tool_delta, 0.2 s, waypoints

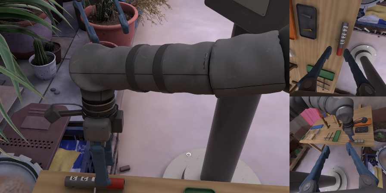R -85 355 622, 37 46 -80, -93 22 -31, 60. L -91 564 380, -1 98 -19, 5 19 98, 44. Camera 637, 0 67 74, 100 0 0

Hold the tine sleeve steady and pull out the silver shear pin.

R500500500 L498507532500500501496
